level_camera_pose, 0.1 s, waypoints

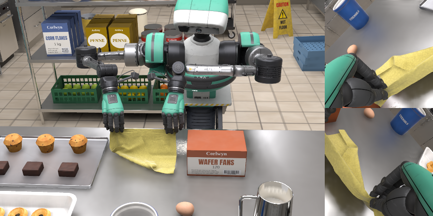R -189 770 1251, 0 100 -3, 23 -3 -97, 0, tips 16 40 125, 23 52 126, 4 50 126, -13 47 122, -28 49 110. L -3 766 1226, -1 100 -3, 25 3 97, 0, tips 15 -40 126, 21 -53 126, 4 -50 126, -13 -47 122, -28 -49 109. Camera 872, -2 48 88, 100 4 0
R453693563500600497523497403000t500500500i500500500m500500500r500500500l500500500 L499692557499600497525503597000t500500500i500500500m500500500r500500500l500500500

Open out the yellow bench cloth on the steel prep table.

R451679546503599488527487405000t501515495i498490497m500497499r500501500 L497678541497599486521514597000t501483495i499512496m500506498r500499500l500499500
